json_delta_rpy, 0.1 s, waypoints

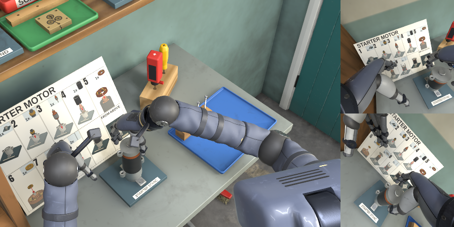R 612 31 166, 0 1 -100, 88 47 0, 69, tips 15 5 124, 24 89 125, 6 89 125, -10 40 64, -21 40 58. L 595 182 207, 9 -38 -92, -97 -24 0, 96, tips 15 12 123, 21 -106 124, 4 -106 125, -13 -107 122, -28 -104 102. Base. Camera -82 304 1145, 57 -33 -75, -49 -87 1

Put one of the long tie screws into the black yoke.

{"right": {"position": {"x": -0.2, "y": 0.3, "z": 24.2}, "rotation": {"roll": -0.1, "pitch": -0.3, "yaw": 0.8}, "thumb": {"thumb_x": 0.1, "thumb_y": -0.5, "thumb_z": 0.0}, "index": {"index_x": 0.0, "index_y": 0.2, "index_z": 0.0}, "middle": {"middle_x": -0.1, "middle_y": 0.5, "middle_z": 0.0}, "ring": {"ring_x": 0.0, "ring_y": 0.0, "ring_z": 2.0}, "little": {"little_x": 0.2, "little_y": -0.5, "little_z": 1.5}}, "left": {"position": {"x": 0.2, "y": 0.3, "z": 0.0}}, "base": {"forward": -0.6, "left": 0.0, "turn_left": 0.0}}
